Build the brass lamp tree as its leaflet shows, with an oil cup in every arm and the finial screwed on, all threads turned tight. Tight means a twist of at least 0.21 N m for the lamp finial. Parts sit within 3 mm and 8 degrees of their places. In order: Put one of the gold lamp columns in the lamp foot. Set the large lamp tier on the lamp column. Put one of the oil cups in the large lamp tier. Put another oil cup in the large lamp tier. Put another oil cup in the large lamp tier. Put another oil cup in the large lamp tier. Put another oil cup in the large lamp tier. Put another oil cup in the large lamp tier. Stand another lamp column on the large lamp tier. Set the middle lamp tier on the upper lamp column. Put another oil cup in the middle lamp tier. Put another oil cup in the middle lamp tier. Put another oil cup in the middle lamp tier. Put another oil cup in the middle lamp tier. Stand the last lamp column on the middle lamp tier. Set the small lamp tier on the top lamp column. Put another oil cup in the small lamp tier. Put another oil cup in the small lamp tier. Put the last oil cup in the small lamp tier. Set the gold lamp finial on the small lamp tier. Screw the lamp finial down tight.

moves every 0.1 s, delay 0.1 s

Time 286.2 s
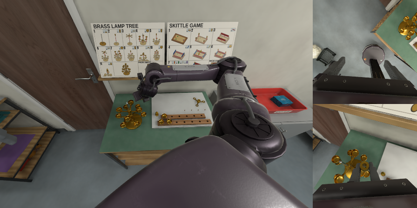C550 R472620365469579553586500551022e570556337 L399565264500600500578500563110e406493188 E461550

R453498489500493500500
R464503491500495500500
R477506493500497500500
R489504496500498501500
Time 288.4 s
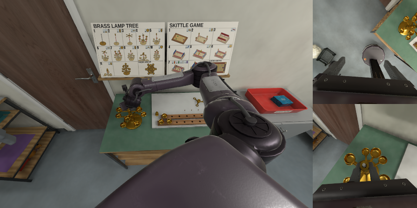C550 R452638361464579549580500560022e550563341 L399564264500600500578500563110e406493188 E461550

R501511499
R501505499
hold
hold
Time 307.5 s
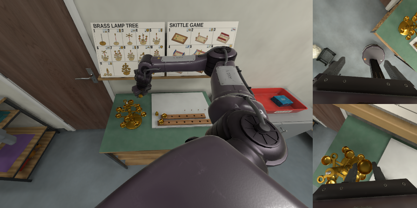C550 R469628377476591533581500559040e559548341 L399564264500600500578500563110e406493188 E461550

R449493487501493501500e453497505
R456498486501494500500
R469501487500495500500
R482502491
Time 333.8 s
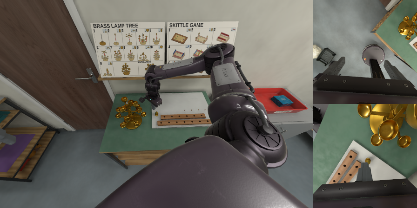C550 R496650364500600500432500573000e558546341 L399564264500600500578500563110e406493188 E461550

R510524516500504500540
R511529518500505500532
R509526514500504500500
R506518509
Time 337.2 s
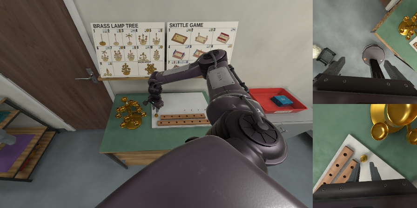C550 R498660368499600501426499568019e556552342 L399564264500600500578500563110e406493188 E461550

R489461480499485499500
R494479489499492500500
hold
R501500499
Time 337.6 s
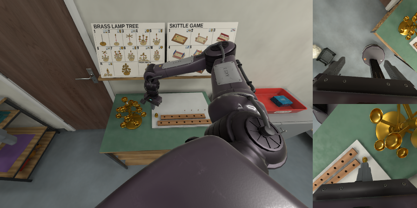C550 R495647362500600500416500554000e558544341 L399565264500600500578500563110e406493188 E461550

R501500500500501500540
R503506503500504500540
R506513506500509500540
R508519508500514500540
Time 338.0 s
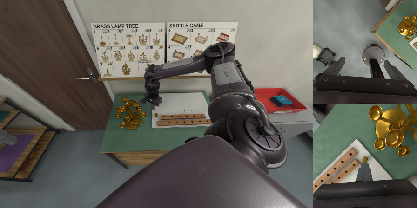C550 R496649363500600500418500558000e558545341 L399565264500600500578500563110e406493188 E461550

R508523509500518500540
R508524509500519500540
R507523509500518500540
R506520507500514500540
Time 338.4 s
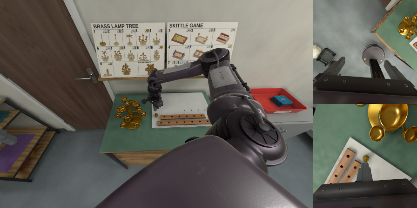C550 R499661368500600500439500580012e556552341 L399565264500600500578500563110e406493188 E461550

R505515505501510500532
R503508502501505500500
hold
hold
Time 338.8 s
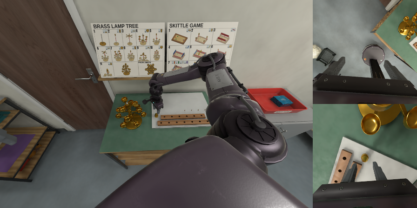C550 R501666370500600500447500585044e556554341 L399565264500600500578500563110e406493188 E461550

hold
R500510499
R500521499
R500528499
R500530499e485514500
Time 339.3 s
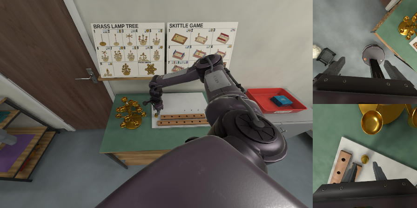C550 R500670370500600500447500585044e554557342 L399565264500600500578500563110e406493188 E461550

R501527499e485513500
R501521499e488511499
R500511498
R500503498
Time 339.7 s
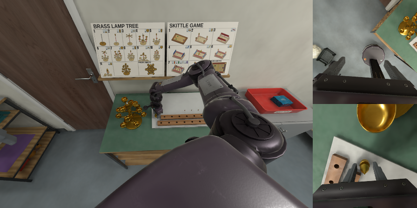C550 R501683370500600500447500585044e549562341 L399565264500600500578500563110e406493188 E461550

hold
hold
R501498499500500500460
R500498499500500500460
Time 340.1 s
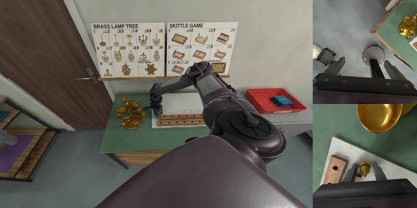C550 R501684370500600500447500585044e548563342 L399565264500600500578500563110e406493188 E461550

R500499499500500500460
hold
R501499499500500500463
hold
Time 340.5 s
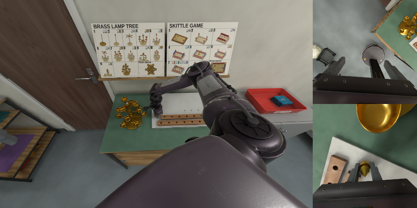C550 R500684370500600500447500585029e548563341 L399565264500600500578500563110e406493188 E461550

hold
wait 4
R500487499
R500473498500499500500
R497460493500494500500
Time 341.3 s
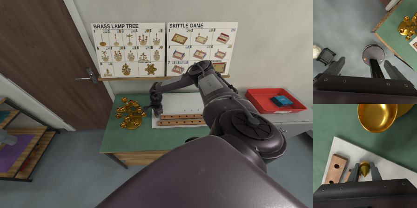C550 R501678370500600500446500584029e551560341 L399565264500600500578500563110e406493188 E461550

R494452487500489500500
R490449483500485500500
R488451480500482500500e506475499
R487454479500481500500
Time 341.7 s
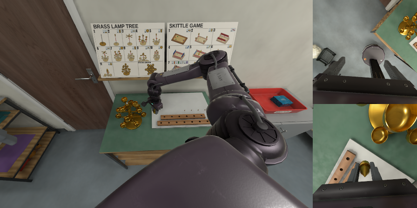C550 R497660364500600500432499573029e556552341 L399565264500600500578500563110e406493188 E461550

R486456479500481499500
R485457480500482499500
R485459482499482500500
R484460483499481500500
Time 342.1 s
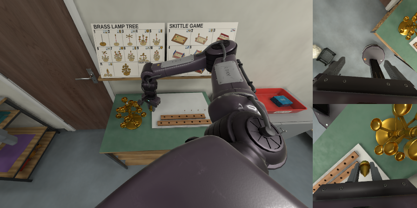C550 R490639355500600500412500548029e558542341 L399565264500600500578500563110e406493188 E461550

R483461484500481500500e488480499
R481461486500481500500e484474498
R480462489500481500500e481471496
R477463494500482500500e477474496
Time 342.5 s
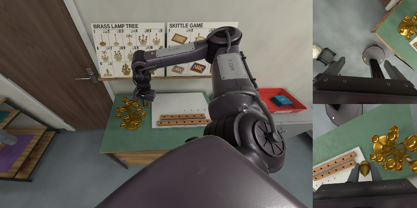C550 R483624350500600500403500524029e554534340 L399565264500600500578500563110e406493188 E461550

R473465498500482500500e471473494
R468470505500481500500e465475493
R464477512500482500500e460483493
R460490517500482500500
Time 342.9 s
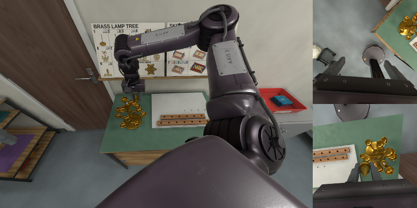C550 R470610351500600500400500495029e543522338 L399565264500600500578500563110e406493188 E461550

R460505519501482500500
R468523516501483501500
R478536511500484501500
R490535506500488501500
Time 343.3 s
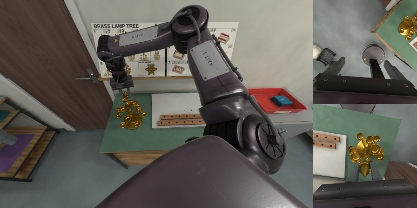C550 R455615359500600500405500469029e525522335 L399565264500600500578500563110e407493188 E461550

R498526502501492501500
R502513500
R503504498
R502499498500500500500
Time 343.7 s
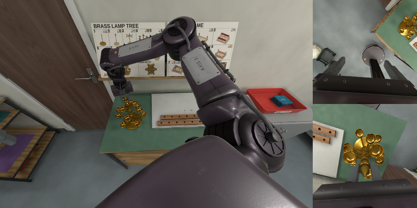C550 R452625360500600500409500459029e519528336 L399564263500600500578500563110e406493187 E461550

R501499499
hold
hold
hold
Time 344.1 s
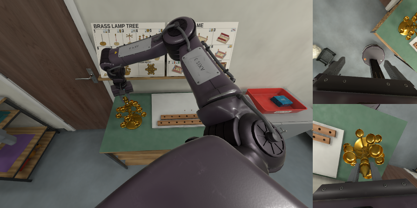C550 R452625360500600500409500459029e519528336 L399565264500600500578500563110e406493188 E461550

R503499499
hold
hold
hold
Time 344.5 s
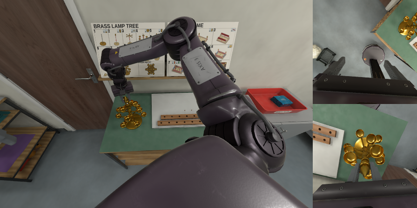C550 R453625360500600500409500459029e520528336 L399565264500600500578500563110e406493188 E461550

R501503499
R501507499
R501509499
R501507499
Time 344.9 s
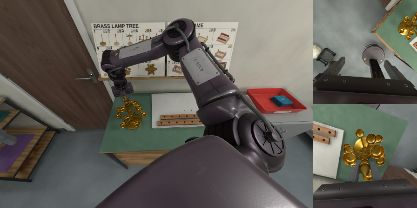C550 R453628360500600500409500459029e519530336 L399565264500600500578500563110e406493188 E461550

R501503499
hold
hold
hold
R502502499500522500500
